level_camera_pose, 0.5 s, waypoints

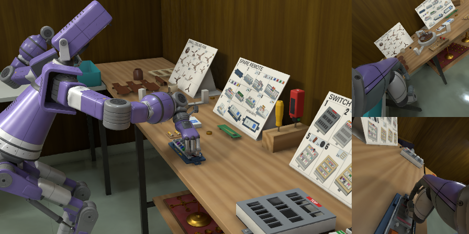R 48 674 1449, 6 99 -16, 34 -17 -92, 0, tips 18 35 107, 20 54 108, 7 44 65, -10 42 58. L -568 493 2209, 0 100 0, -96 0 -28, 8, tips 18 -30 106, 18 -64 108, 6 -43 74, -10 -41 66. Base. Camera 696, -1 34 94, 100 3 0
R512668612506599484534483408000t500500500i500500500m500500500r500500500 L358623802500600500404500472008t500500500i500500500m500500500r500500500 B500500500

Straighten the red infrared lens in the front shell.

R512668612506598484534483408005t500497500i499506500m500500506r500499505
